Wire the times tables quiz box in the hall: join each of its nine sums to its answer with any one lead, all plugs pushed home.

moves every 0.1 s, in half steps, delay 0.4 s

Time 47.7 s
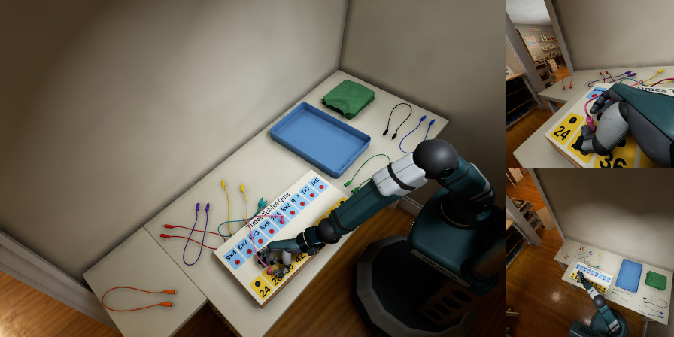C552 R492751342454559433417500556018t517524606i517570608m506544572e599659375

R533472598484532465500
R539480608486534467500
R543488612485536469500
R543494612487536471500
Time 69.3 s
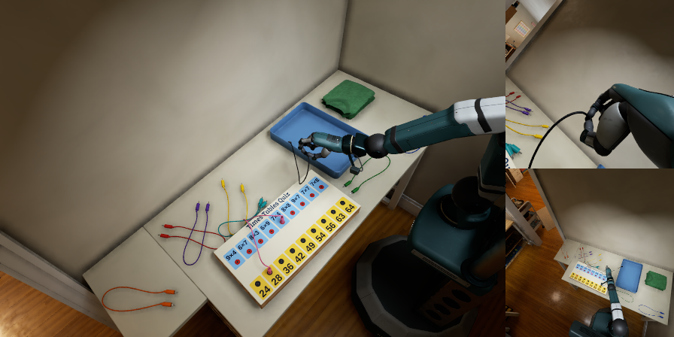C552 R527710426436577510432438540002t516535606i519558608m506545563e649637390

R532534508446528497500
R532548508450528498500
R528566505456526498500
R520586505470518499500
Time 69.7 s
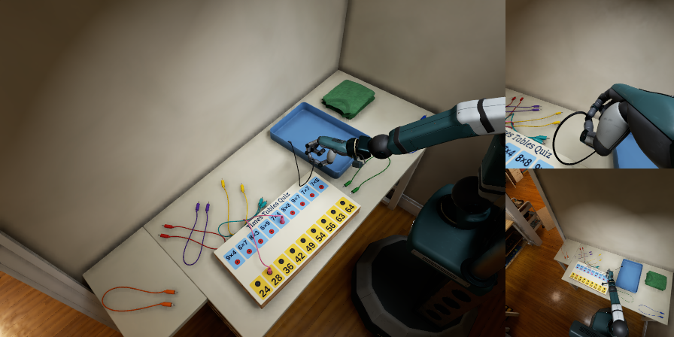C552 R533718425437577486441465572002t516535606i519558608m506545563e651637389

R510594504486510499500
R504576502
R502548502
R502522500
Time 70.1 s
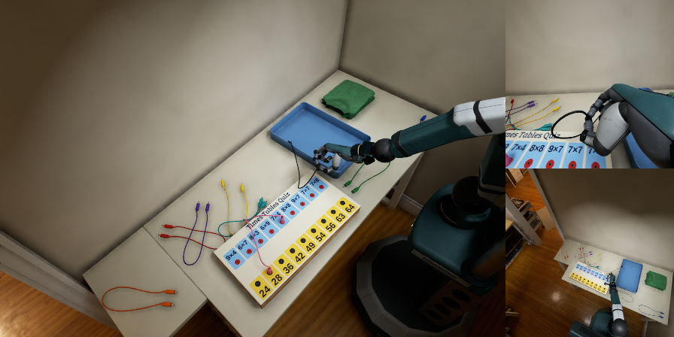C552 R539730426434570473457494590002t516535606i519558608m506545563e649637390

hold
hold
hold
R494502492500498500500
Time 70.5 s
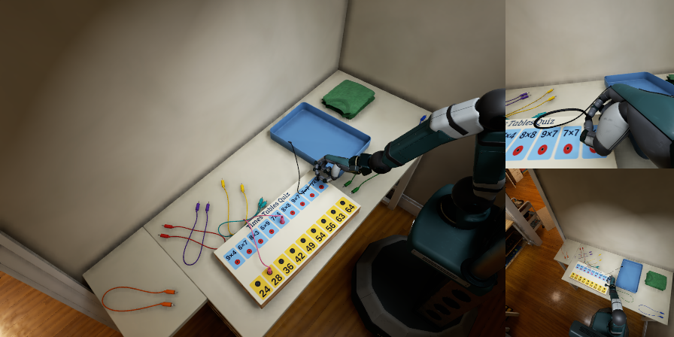C552 R540744426433569472460498591002t516535606i519558608m506545563e636639395

R487504479500494500500
R478508461500488498500
R473512447500486498500
R478514457500488500500
R487514475500494500500
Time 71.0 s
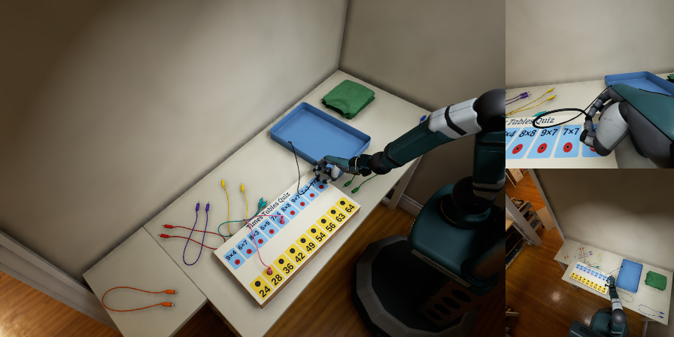C552 R539745425433569472459498591002t516535606i519558608m506545563e635639396

R495514488
R496512496
R498510498500500500500
R500506498
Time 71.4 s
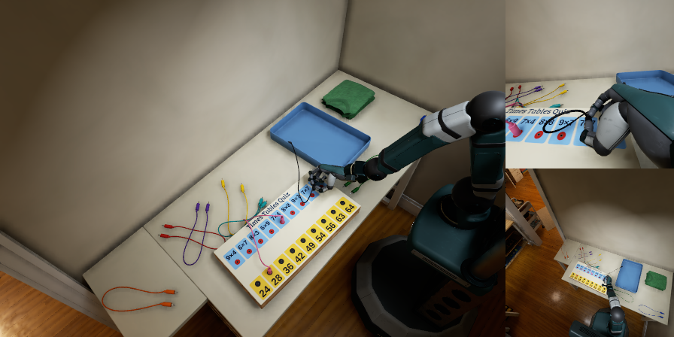C552 R535747416436569466451498587002t516535606i519558608m506545563e631640395

hold
R500506500
hold
hold
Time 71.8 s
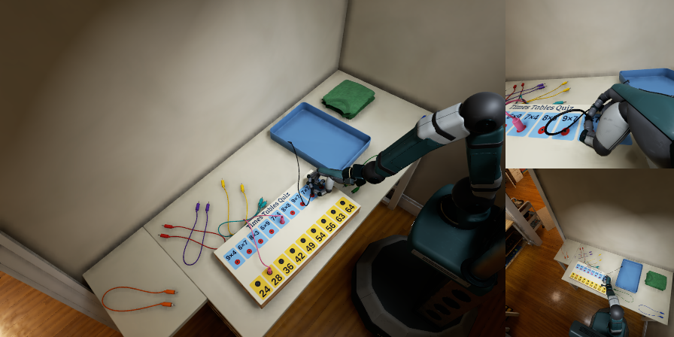C552 R534749415437569465450498587002t516535606i519558608m506545563e628641396

hold
hold
R500502498
R500500498498500500500
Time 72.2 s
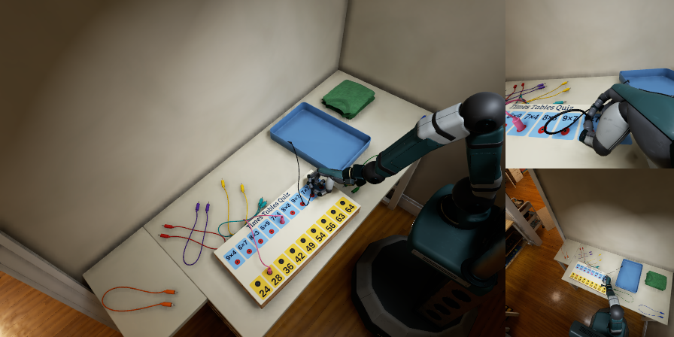C552 R534749415437569465450498587002t517535607i519558608m506545563e628641396

R500498500492504502500
R500496500488508501500
R500500502488508501500
R500506500492506502500
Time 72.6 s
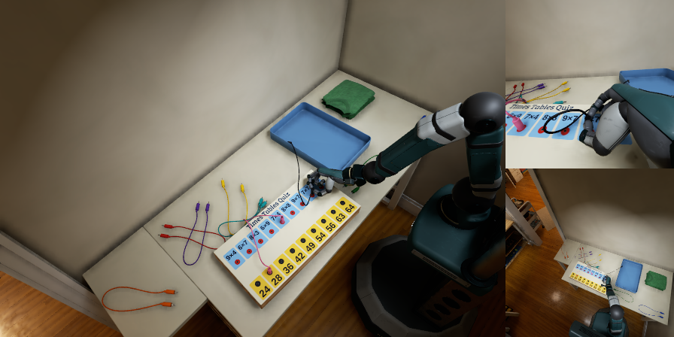C552 R534749415437569465450498587002t517535607i519558608m506545563e628641396

R500508500
hold
hold
R500502500
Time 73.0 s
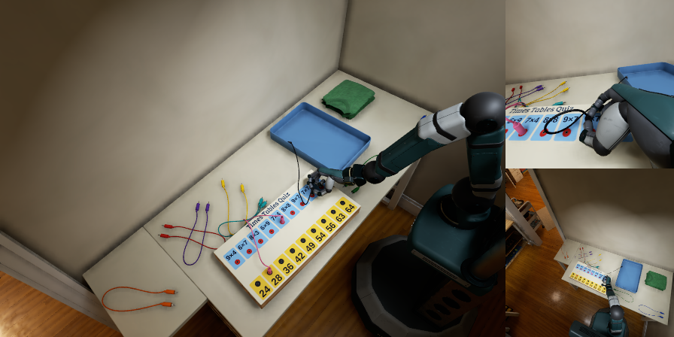C552 R534749415435566463454504589002t517535607i519558608m506545563e628641396

hold
hold
R500504500
R500506500
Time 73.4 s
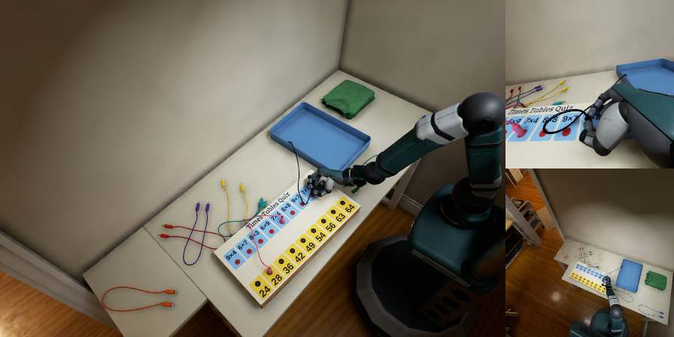C552 R534750415434565463455505589002t517535607i519558608m506545563e627642396

R500512500
R502516500
R502520498t504518489i503483489
R504522498
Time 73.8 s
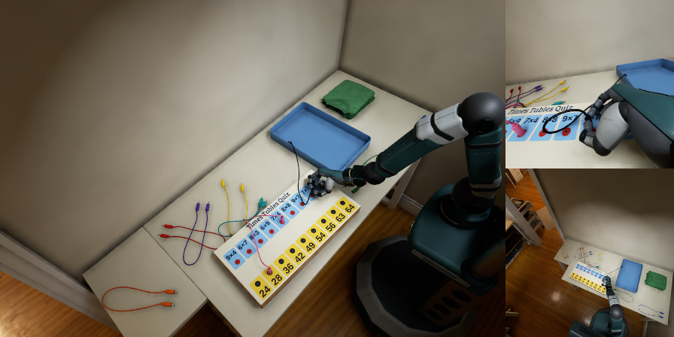C552 R534750415434565463455505589002t517535607i519558608m506545563e627642396

R502524498
R500524498
R500520498
hold
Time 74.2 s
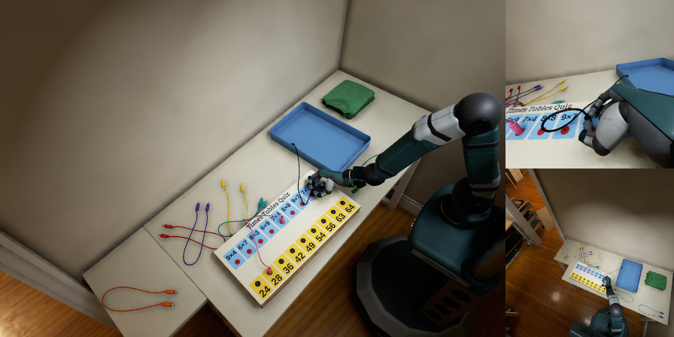C552 R534752415434565463455504589002t518534607i519558607m506545563e625642397

hold
hold
hold
hold
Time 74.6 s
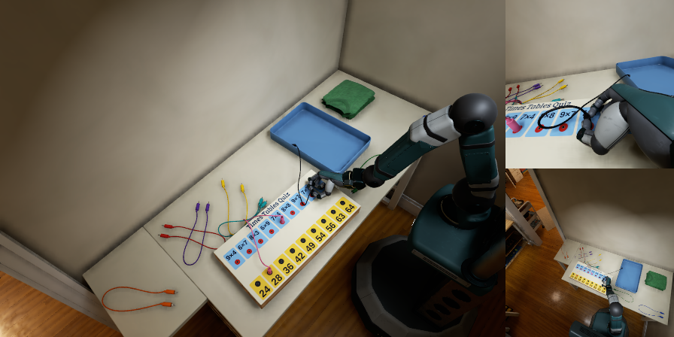C552 R534754415433565464455504589002t521534606i519558607m506545563e623643398

hold
hold
R500516496
hold
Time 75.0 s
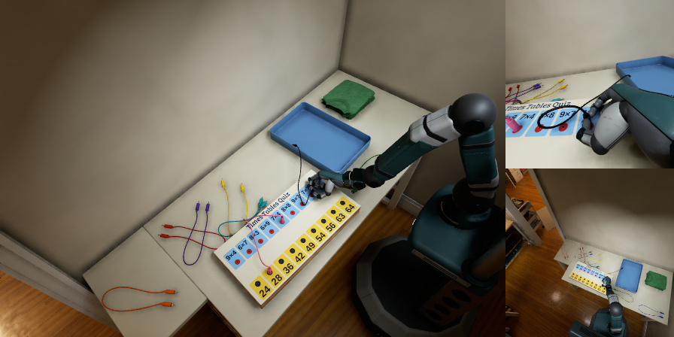C552 R534754415433565464455504589002t521534606i519558607m506545563e623643398

Rt499518490i502485491
R500510498t499509496i501492497
R500502500t500499500i499500500
R500496500t500497500i499502500
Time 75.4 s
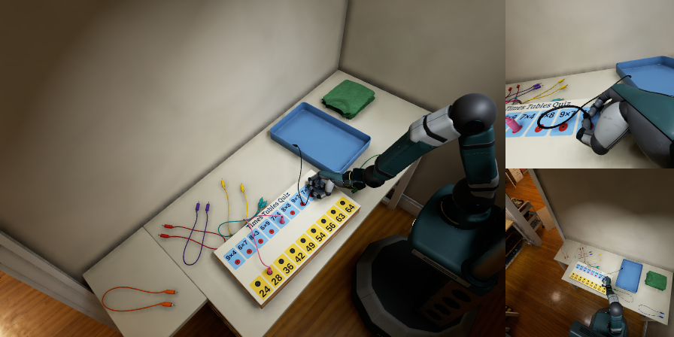C552 R534754415433565464455504589002t521534606i519558607m506545563e623643398

R500496500t500495500i499505500
R504492502t498490500i499513500m500499503
R510486506500502500500t497491501m500499506
R519466513502502500500t497494501i499507501
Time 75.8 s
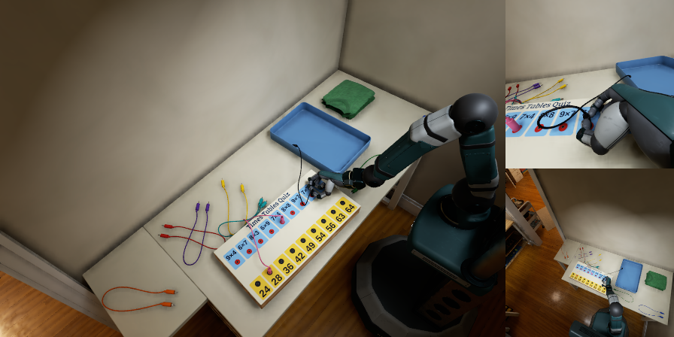C552 R534754415434566463455504589003t521534606i519558607m506545563e623643397

R525438517506502496500t498498500m500500506
R517422523517494489500t498500499m500500506
R501424530531482479500
R486444541541474472500
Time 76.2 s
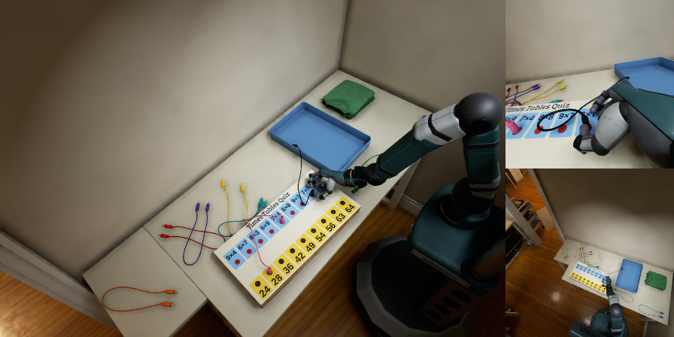C552 R536751416434566464456504590018t519524607i518570607m506544567e626642397

R479468555544470470500m500500501
R475488567542470468500
R474506575540470468500
R474518579540470470500
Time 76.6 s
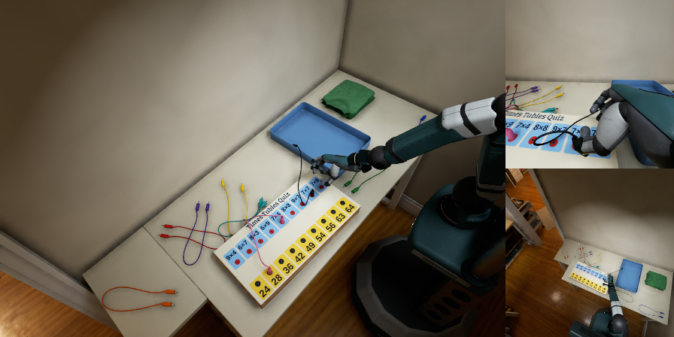C552 R538736422444578471448495585019t517523606i517570608m506544573e643638392

R474526581538468470500t500501500i500499500
R476530577536466470500t500502500i500498499
R479534571534464470500t501507498i501493497m500500498
R481536557531462471500t500502499i500497499m500499500
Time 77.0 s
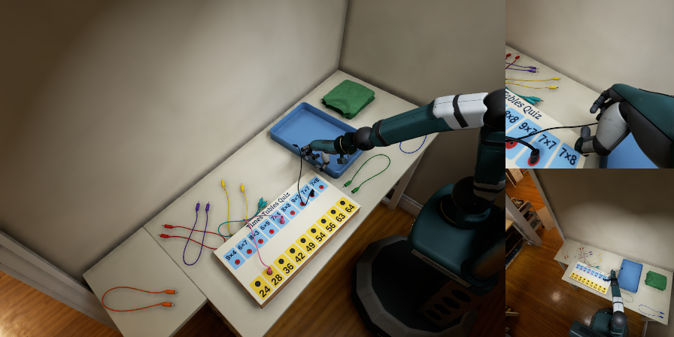C552 R534736437470595488428486568019t517523606i517570608m506544574e639639395

R486538541529460473500t501507498i501493498m500500498
R493534528523466479500t500500501i500499501m500500501
R497528516515478485500t501505499i501495499m500500498
R498518506508488492500t500497502i499504502m500500502
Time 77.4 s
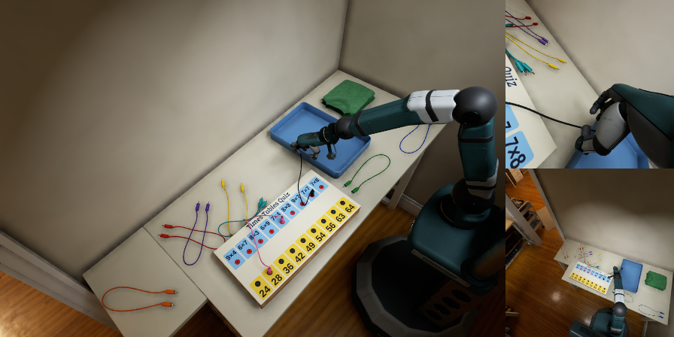C552 R530743453494599509410491543013t517527605i518566606m506544573e626643403

hold
hold
R502500500500500500500
hold
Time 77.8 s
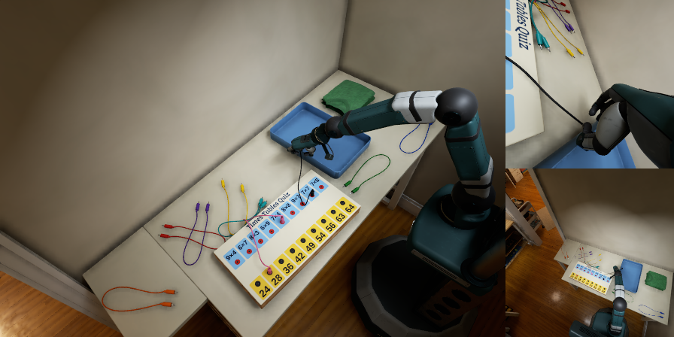C552 R528750459505597523402500521007t518531605i518562606m506543572e618647408

R500504500
R500510500
R500518500
R500526500t500501500i500499500
R500526500t500505500i501495500
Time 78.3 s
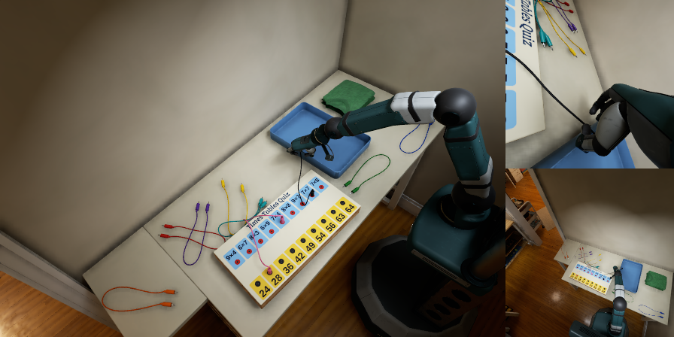C552 R528750459505597524402500520013t517527607i517567608m506543574e618648409

R500520500
R502512500i500495500
Rt500502500i500495500
R500502500i500495500
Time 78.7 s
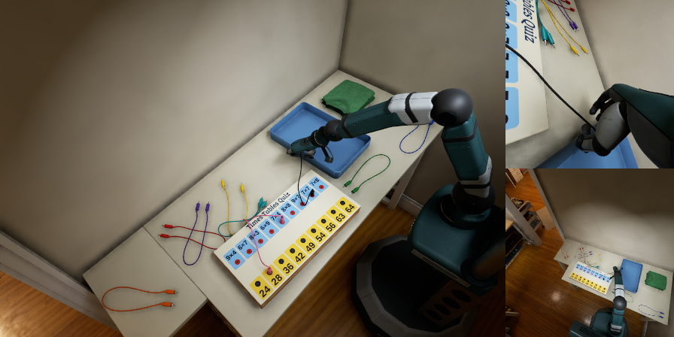C552 R528754459505597524402500520013t517527607i517567608m506543574e616649410

Rt500497500i501495500
Ri501495500
Ri501495500
Rt500498500i500495500
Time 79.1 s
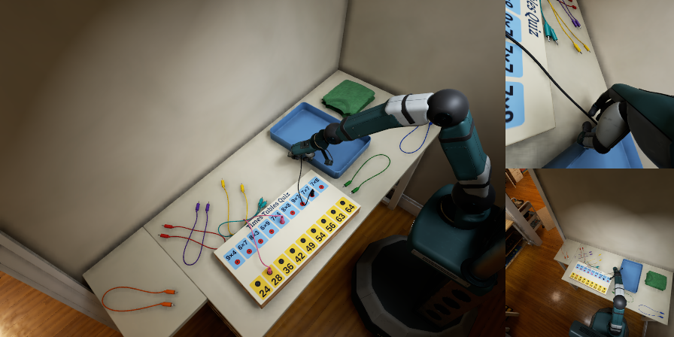C552 R529757459505597524402500520005t518532607i518561608m506543574e615650410

Rt500503499i500498499
R500496502t501510496i501494495m500500498
R500490506500502500500t500505500i501495499m499500500
R499480512t500504501i500497501m500500501
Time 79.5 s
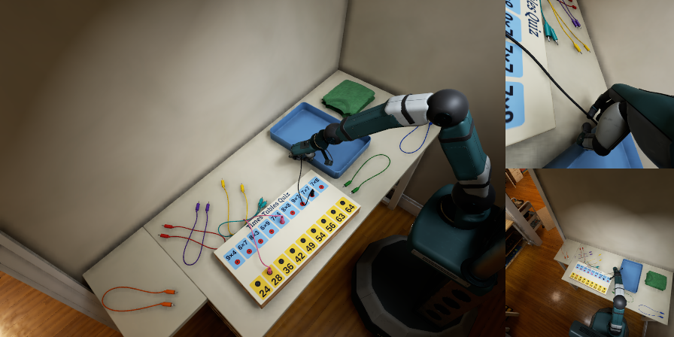C552 R528757459505597524402500520005t517530607i519555608m506543574e615650410

R499470518500504500500t500502502i500498502m500500501
R501460522t500504501i500498500
R501456522500504500500t500505500
R499452520t500506499
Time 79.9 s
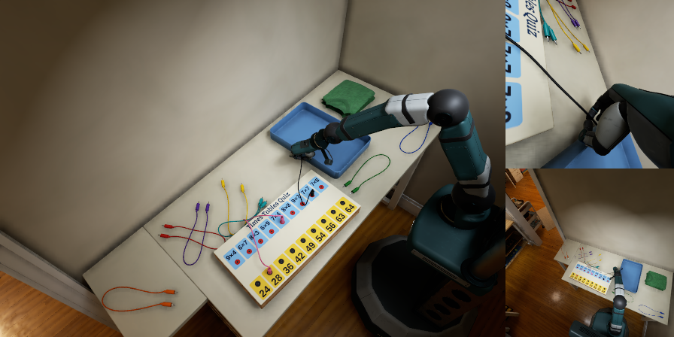C552 R528756460505597524402500521000t518536605i520549605m506543573e615650410

R499446516500502500500t501506496i502494496
R499442512500502500500t502513492i503488491m500500497
R500440510t503518487i504483485
R500440508t503517489i502485487m500500497
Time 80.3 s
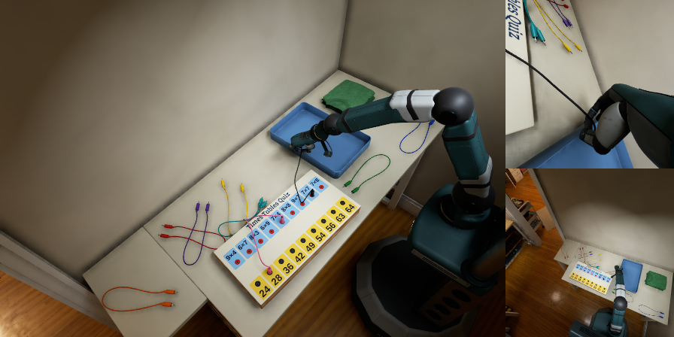C552 R528748464506597523403500523000t517537608i519550608m506543574e618648410

R500442506m500500497
R498454504i504484487m500500497
R500470502m500500497
R500484502m500500497
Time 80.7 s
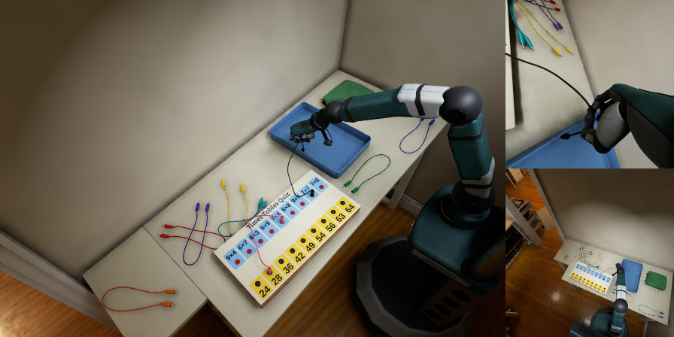C552 R528736467506597524403500524000t517540606i520548607m506543572e622646408

Rt504518489m500500497
Rm500500497
Rm500500497
R500498500m500501498
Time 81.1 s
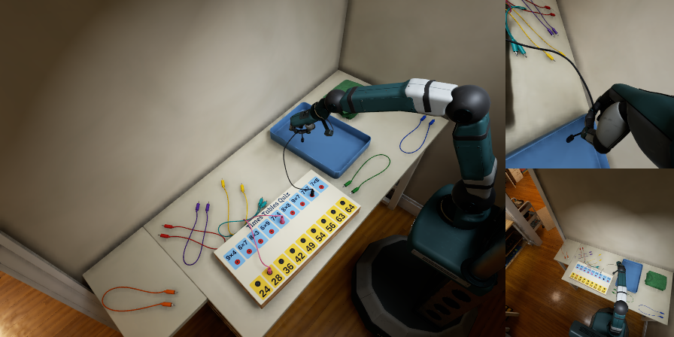C552 R528726467506597524403500525000t517540606i520548607m506543568e624645407

Ri504484486m500501498
hold
Rm500501499
hold
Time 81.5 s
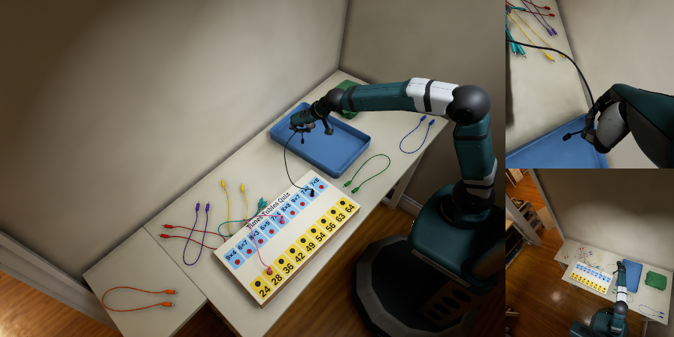C552 R528725467506597524403500525000t516540606i520548607m506544565e624645407

hold
hold
R490500500502496500500
R476500497506490500500
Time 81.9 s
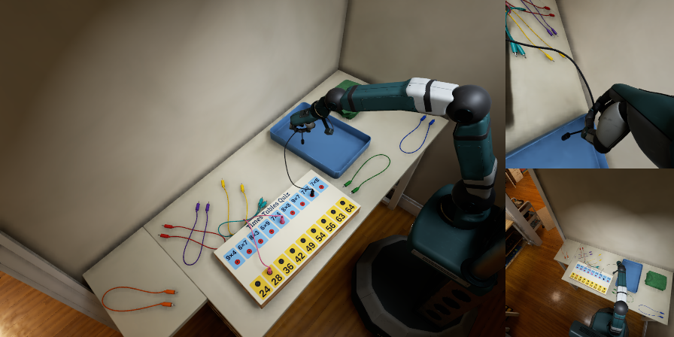C552 R528725467506597524403500525000t516540606i520548607m506545563e624645407

R456502494512482501500
R438502493518474501500
R426502490522470501500
R424502488522470501500
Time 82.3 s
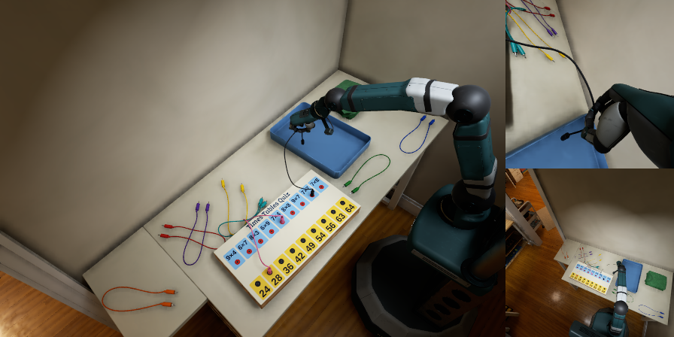C552 R527725467506597524403500523000t516540606i520548607m507545563e624645407

R424504488522472501500
R426510488522472503500
R432522489522476503500
R442534491520478503500
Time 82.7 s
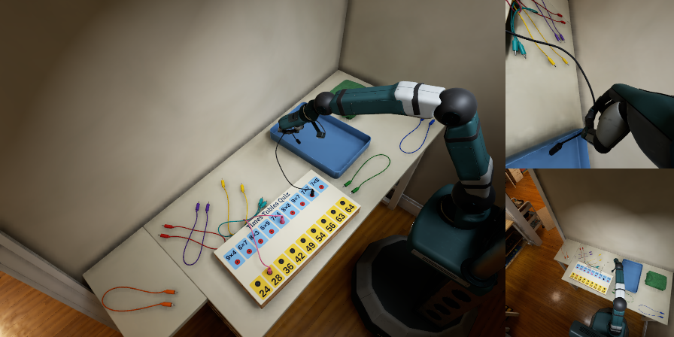C552 R514725467501593537400498506000t516540606i520548607m506545563e617648409

R452542492516482503500
R460548492512486503500
R470552491510490502500
R479554487508490502500
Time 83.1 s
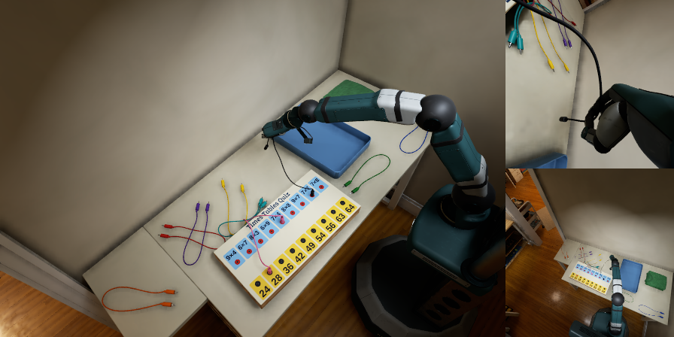C552 R498727465491586551401499485000t516540606i520548607m507545563e607654410

R491554482
R503552478502496500500
R509552476500496500500
R509550474500496500500
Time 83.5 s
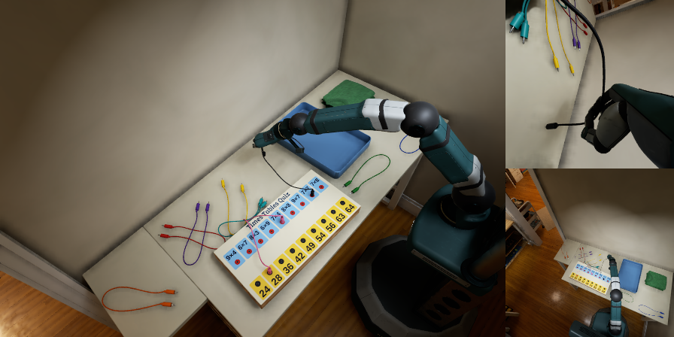C552 R489737464484580558403500474000t516540606i520548607m507545563e600661412

R509550474
R509548472500496500500
R509546470500496500500
R511542471500496500500
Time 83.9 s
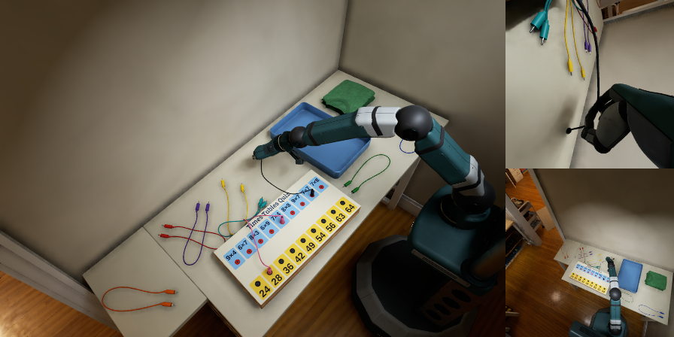C552 R489749460482579559404500471000t516540606i520548607m507545563e597663411

R511536473500496500500
R509532472t504517489
R507524478500498500500t503509493i502493492m500500502
R505516486500498500500t501495499i498511500m500499506
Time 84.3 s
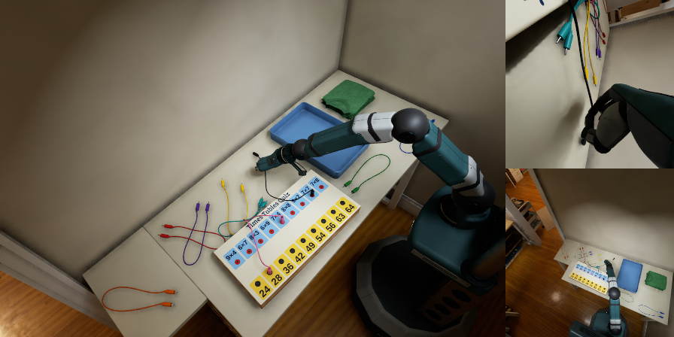C552 R491760454480579558405500468000t516540606i520548607m507545563e595665410

Rt500483501i497523501m500497508
Rt500482502i497521501m500499508
Ri498516500
Rt500493501m500501504
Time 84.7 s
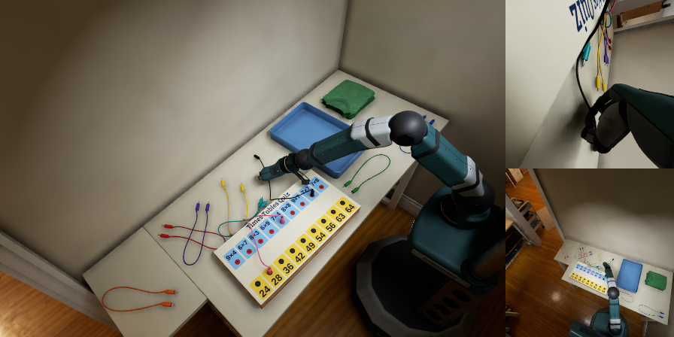C552 R492766449479579558406500466000t516540606i520548607m507545563e594666409

Rt500497499
hold
hold
hold
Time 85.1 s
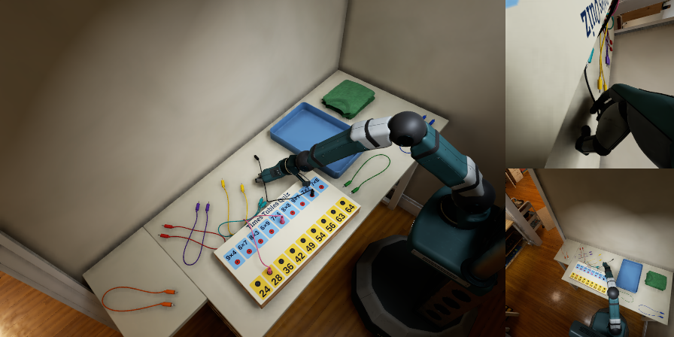C552 R493767448478579558406500465018t516524607i517570607m507543572e593666409

R502494500
R502486500
R500470500t500500501
R498454504
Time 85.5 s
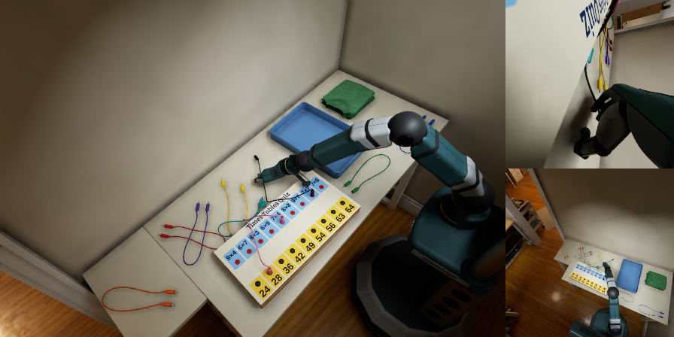C552 R493767448478579558406500465023t517521606i517573607m507544574e593666409

R491436522502502500500
R484432545504504502500t501505500i501496501
R474462573506506502500
R472502585508506502500i500495500
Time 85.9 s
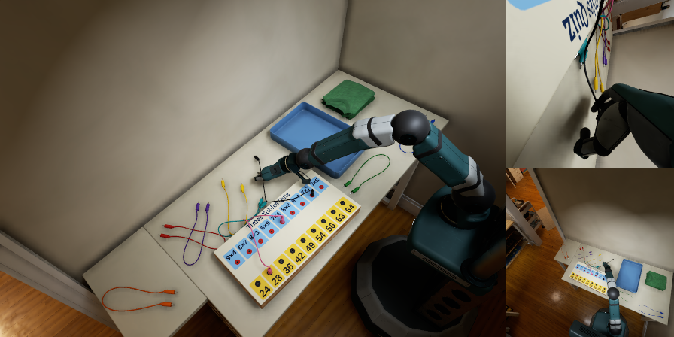C552 R493763448478579558406500465023t517521606i517573607m507544574e595664408

R477522565506504502500t500502500i500496500
R488522537506502502500i500497500
R497512516t500501500
Rt499499499i500498499
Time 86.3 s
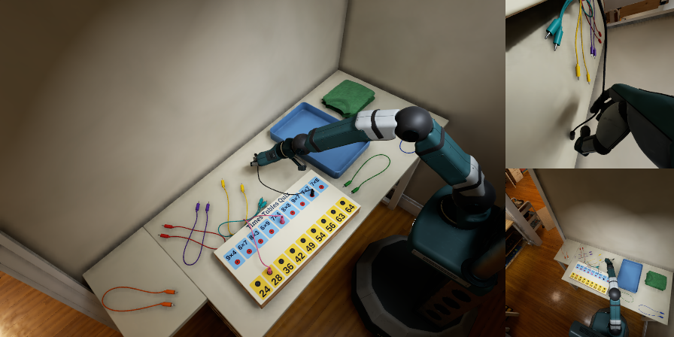C552 R489753460480577561405500468017t517525607i517570608m507544574e597663410

R500500500t500503498i501495498m500500498
Rt500501499i500498499m499500500
Rt500504499i500497499m500500498
Rt500500501i499503501m500500501
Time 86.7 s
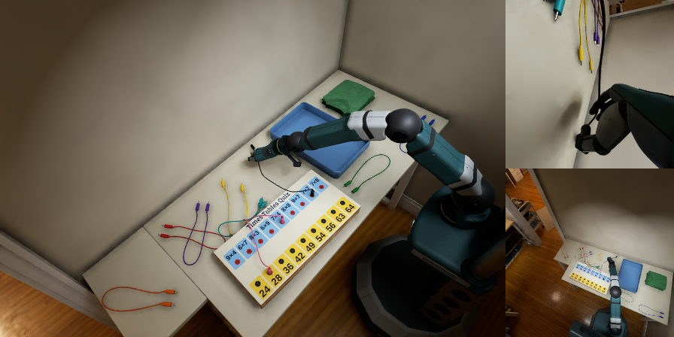C552 R486756467480574564405500469014t517526607i517567608m507544574e593669415

hold
hold
hold
R500500500
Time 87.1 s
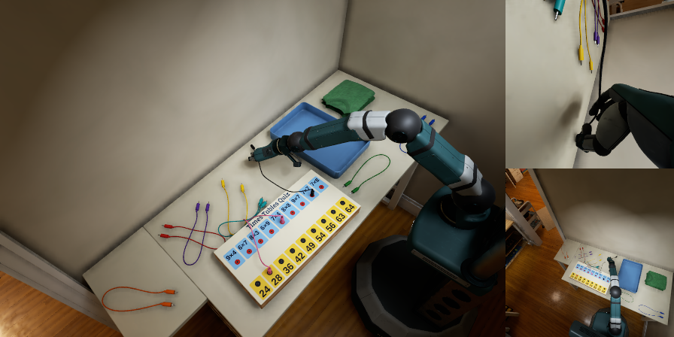C552 R486756467479574564405500469010t517529605i518563607m506544573e593669415

hold
R502504494
R505506486500498500500
R509510476
